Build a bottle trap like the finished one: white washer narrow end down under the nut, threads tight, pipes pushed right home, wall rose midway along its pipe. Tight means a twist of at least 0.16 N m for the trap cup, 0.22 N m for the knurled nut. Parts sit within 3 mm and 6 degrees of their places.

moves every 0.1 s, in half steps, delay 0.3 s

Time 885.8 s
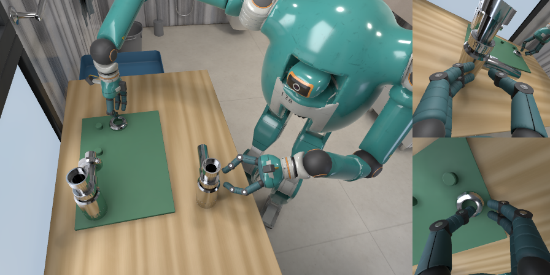C551 R438679418500600501515499599022t500480645i512519647m488519647e469585475 L528666349408538502486462591024t500521646i512480647m488480647e644679373

R500512500t500504500i500496500m500496500
Ri500495500m500495500
R500502500t500505500i500495500m500495500
Rt500505500i500495500m500495500
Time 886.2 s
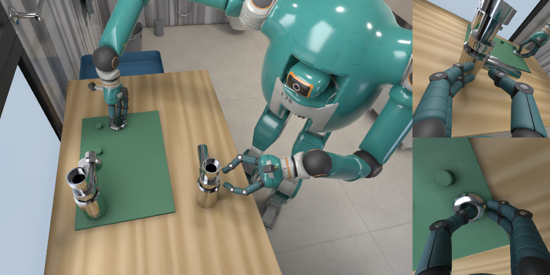C551 R438684417501600501515499599022t500480645i512519647m488519647e469587473 L528666348408538502486462591024t500521646i512480647m488480647e644679373

Rt500504500i500495500m500495500
Rt500499500i500498500m500495500
Rt500505498i500496498m500496498
Rt500512494i500492496m500492496
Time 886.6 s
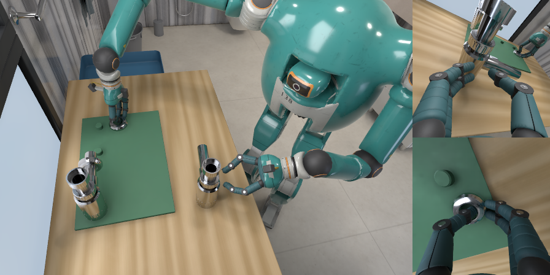C551 R438685417501600501515499599012t500485645i512514647m488514647e469588473 L528666349408538502486462591024t500521646i512480647m488480647e644679373

Rt500518492i500489495m500490495
Rt500516493
Rm500489496
Rt500514494i500488495
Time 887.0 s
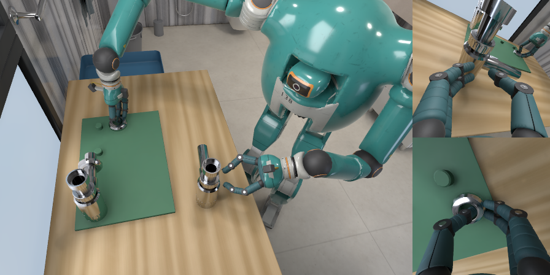C551 R438685417501600501515499599009t500486645i512512646m488512646e469588473 L528666348408538502486462591024t500521646i512480647m488480647e644679373

hold
hold
R500500500
R500492500
R500482500
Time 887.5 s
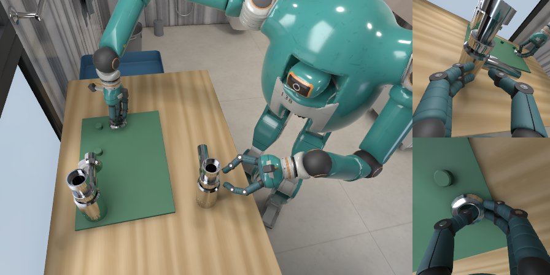C551 R438684417500600501515499599007t500488644i512512646m488512646e469588473 L528666348408538502486462591024t500521646i512480647m488480647e644679373

R501474498500498500500
R506470494498494499500
R522468481494476494500
R538468467490454489500
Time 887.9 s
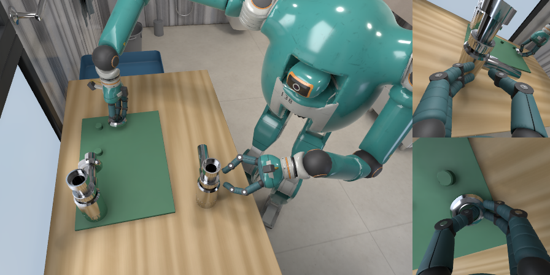C551 R438682417500600501515499599006t500489644i512511646m488512646e469587474 L528666348408538502486462591024t500521646i512480647m488480647e644679373

R556464455485434486500
R568460444479420484500
R574456438474412485500
R576456435470412488500
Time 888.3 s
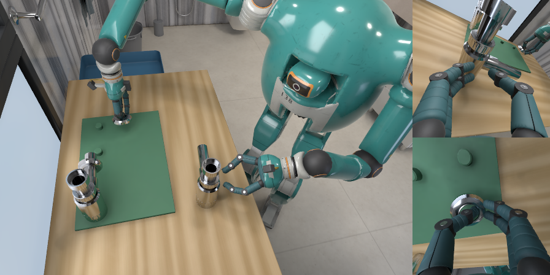C551 R446674411508600495483506598006t500489644i512511646m488512646e470584475 L528666348408538502486462591024t500521646i512480647m488480647e644679373

R575456436466414490500e500494488 L498494499508500498500
R576454438461414491500 L497484501519500493500
R575454436456416495500 L496464502536500485500
R575458436454418497500 L494444506552500479500e428480468
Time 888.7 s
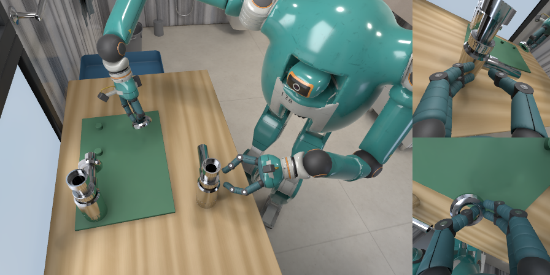C551 R461665398523596486434526571006t500489644i512511646m488512646e469584474 L528666349408538502486461591024t500521646i512480647m488480647e644679373

R575456436451420502500 L490420512561498473500e401466457
R575456436448422502500 L485404519563496465500e387450450
R576456438443424503500 L482396524563494462500e388432437
R574458438441428507500 L481402526559492460500e413420422
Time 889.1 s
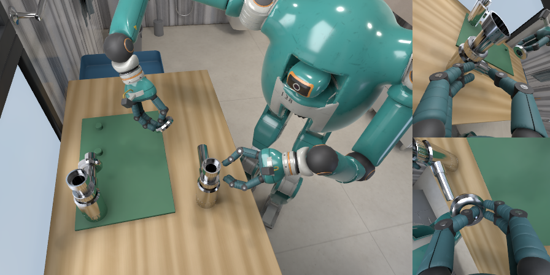C551 R478655384540588475410542507006t500489644i512512646m488512646e469584471 L527657350413547515479437575024t500521646i512480647m488480647e634676368

R568462444442438508500t500512495m500489495 L484430521557490456500e445422416
R563464448447446508500 L489456514553488456500e467430426
R547472461458460506500 L493484507541490462500e486452448
R532480473471472505500 L496500502530492472500e499470466
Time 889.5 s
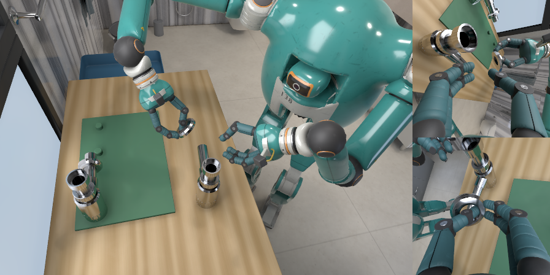C551 R497644369555575464426524437006t500489644i512511646m488512646e467588464 L524635356430560539451420535024t500521646i512480647m488480647e609658350

R521488483481482504500 L499508502519496481500e504484479
R515492488487488501500 L500506500511498490500e504490486
R508496495493494500500 L498504499505498496500
hold
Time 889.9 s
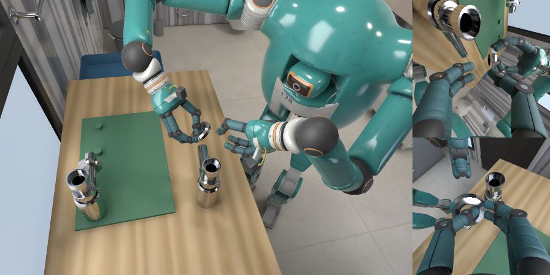C551 R504640363561569460442505419006t500489645i512511646m488511646e466591460 L523633357441564549433427514024t500521646i512480647m488480647e607651342

hold
hold
hold
hold
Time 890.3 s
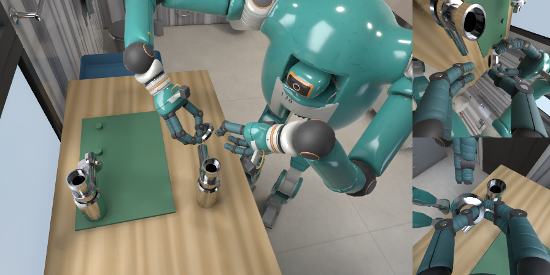C551 R506639362562567460445501416006t500489645i512511646m488511646e466592459 L523634357442564551431429511024t500521646i512480647m488480647e608649340

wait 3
L493492500e498490492
L483484501501502503500e494480484
L473482504499502504500e490474482
L467490507499502504500
L470500514
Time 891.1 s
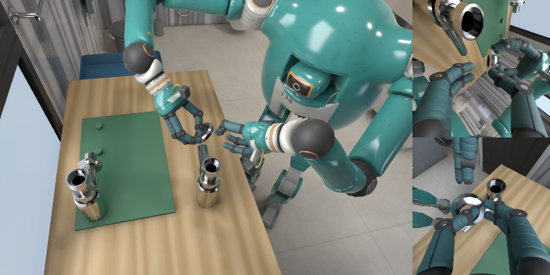C551 R506639362562567460445501416006t500489645i512511646m488511646e466592459 L521632357442563551432428511024t500521646i512480647m488480647e607647339

L477514516
L485516512
R500500500 L490510508
hold
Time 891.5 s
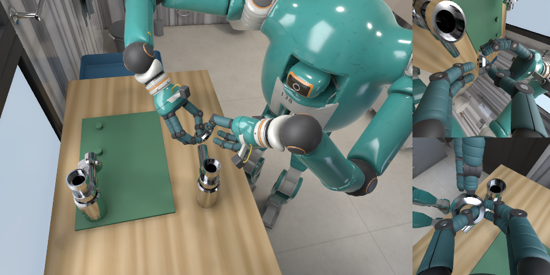C551 R506639362562567460445501416006t500489645i512511646m488511646e466592459 L515632360441562552433427512024t500521646i512480647m488480647e605645338

hold
Lt500496500i500505500m500505500
Lt500495500
Lt500495500i500506500m500505500
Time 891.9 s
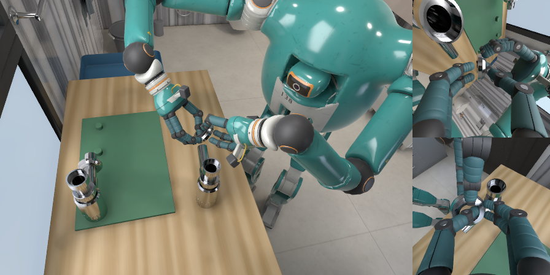C551 R506639362562567460445501416006t500489645i512511646m488511646e466592459 L513634361441562552433427512024t500521646i512480647m488480647e604646339

Lt500495500i500506500m500506500
Lt500495500i500506500m500506500
Lt500495500i500506500m500506500
Lt500497499i500503499m500502499
R500500500 Lt500492496i500506497m500505497
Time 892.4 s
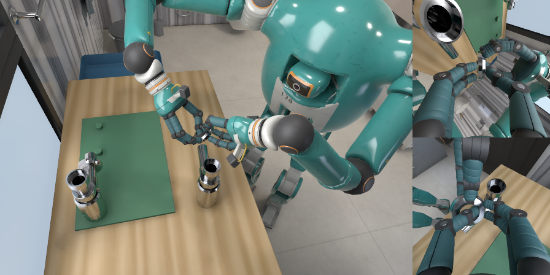C551 R506639362562567460445501416006t500488645i512511646m488511646e466592459 L514634361441562552433427512012t500515646i512486647m488486647e604646339

Lt500487494i500509496m500509496
Lt500487494i500510496m500510496
Lt500487494i500511495m500511495
Lm500511496
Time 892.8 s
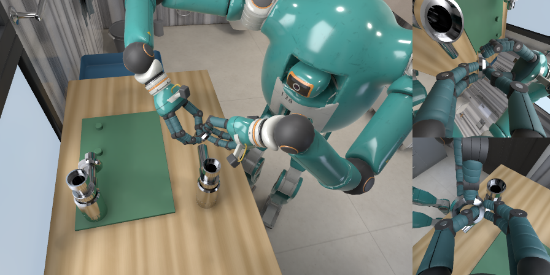C551 R506639362562567460445501416006t500488645i512511646m488511646e466592459 L514633361441562552433427512009t500514646i512488647m488488647e604646339

hold
Li500510496m500510496
hold
Rt500509496i500492497m500492497
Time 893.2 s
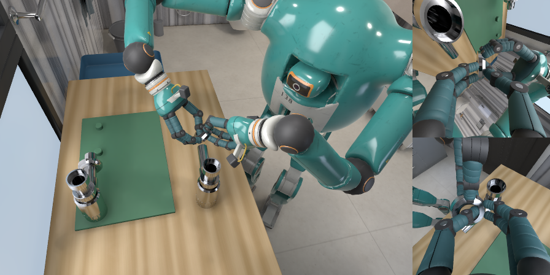C551 R506639362562567460445501417006t500488645i512511646m488511646e466592459 L514634361441562552433427512007t500513645i512489647m488489647e604646339

Rt500503499i500497499m500497499
Rt500499500i500501500m500501500
Rt500498500i500502500m500502500
Rm500502500
Ri500501500 Lt500497499i500504498m500503499
R500498500 Lt500502502i500500501m500499501
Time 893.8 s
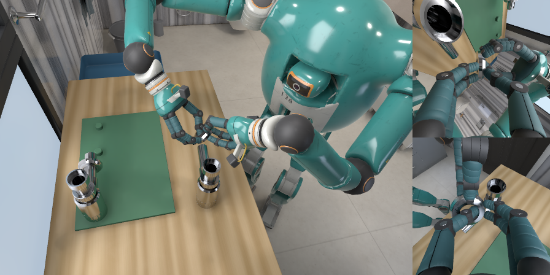C551 R506639362562567460445501416008t500487645i512512646m488512646e466592459 L514634361441562552433427512007t500513645i512489647m488489647e604646339

R498496499 L499502502i500499501
R496496499 Lt500501501i500500501
R493492500 Lt500499500i500501500m500501500
R489488502t500496500i500504500m500504500
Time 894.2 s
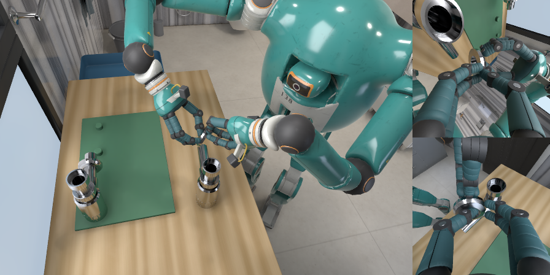C551 R505639362562567460445501416010t500486645i512513646m488513646e466592460 L514633361441562552433427512000t500506642i512494645m488495644e604646339

R486486503t500494500i500505500m500505500
R482482505t500494500m500505500
R476478511498500499500 Lt500499500i500502500m500501500
R472476518t500499500 L500500500501500498500t500498499i500503499m500502499
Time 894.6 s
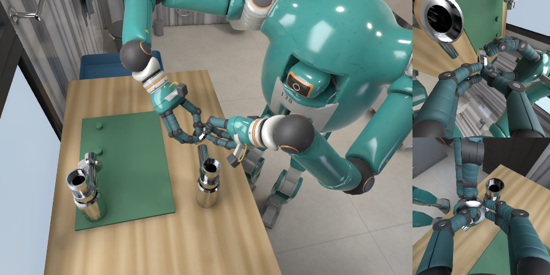C551 R504637362562567460445501416013t500485645i512514646m488514646e466591460 L514633361441562552433427512000t500507643i512494646m488495645e604646339

R466488538498502496500i500501500 L497500508502496494500t500497499i500503499m500503499
R463502553496502495500 L496498517503490488500t500496499i500503499m500504499
R474514550496502495500 L496498521503486485500t500495498i500504498m500504499
R487520539 L496498521504486483500t500494497i500505498m500504498
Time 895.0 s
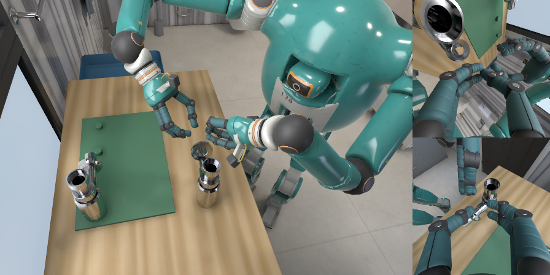C551 R499633364563566459445500417022t500479645i512518646m488519646e467589463 L514634361442562552433427512000t500506643i512495645m488495645e604646339

R492524531499500497500 L497498519504486483500t500496499i500503499m500503499
R492524531 L497500519504484483500t500502501i500499501m500499501
R492522531499500497500 L496500521504484483500
R492522531 L496498524504484483500t500501500i500501500
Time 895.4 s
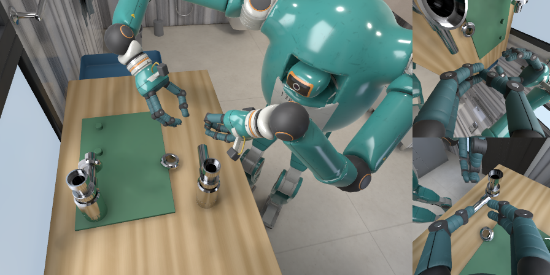C551 R493635375564563456444500417023t500479645i512519646m488519646e469587474 L513634366445568548423436503000t500505643i512496645m488496645e600643341

R494524532498500499500 L495500526505480482500i500501500m500501500e485480497
R496516521 L495500518503486488500t500495498i500504498m500504498e493482493
R497506508499500497500 L498500506501496496500t500490496i500507497m500508497
Lt500493498i500505498m500505498
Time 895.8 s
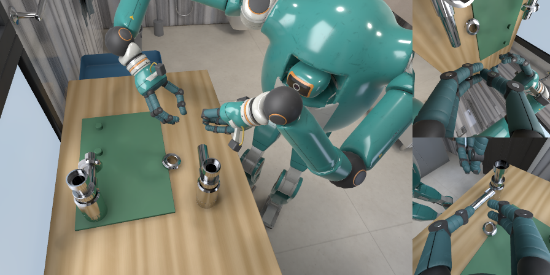C551 R492640381565562456444501417023t500479645i512519646m488519646e470588478 L512634370447573544417445492000t500506644i512495646m488495646e597642342

Lt500501500i500500501m500499500
L500500500500500500500t500501500i500501500m500500501
Li500501500m500501500
Lt500499500
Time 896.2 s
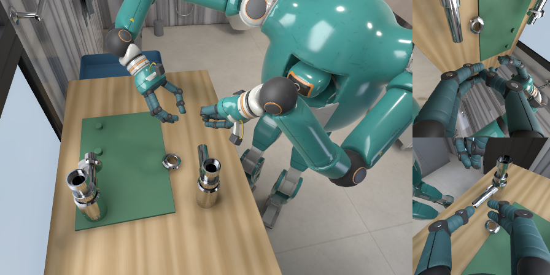C551 R491642384566560456444501417023t500479645i512519646m488519646e470592481 L512634372449575542415450486000t500504644i512497645m488497645e596640341

R499504497503502502500 L504500493499504504500t500501501i500499500m500499500
R498512496507504507500 L513500484497508508500t500507501i500492500m500492500
R498528492516508515500 L525502469496516514500t500513501i500486500m500486500
R495542485526514526500 L537502455495524523500t500513501i500486501m500486501
R494556480535520535500 L540502450494526527500
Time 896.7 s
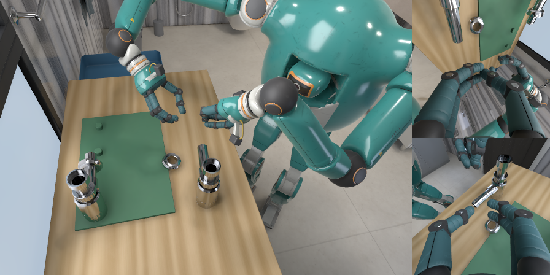C551 R491642383565562456443502418023t500479645i512519646m488519646e470592480 L512634371448575542415448488000t500506645i512496646m488495646e598640340

R494566477538526541500 L535502454494524524500t500504500i500495500
R492572476540528545500 L527500465495518518500m500498500
R490574475538530548500 L517500478497510512500
R490570475533530548500 L508500488498504506500e508508503
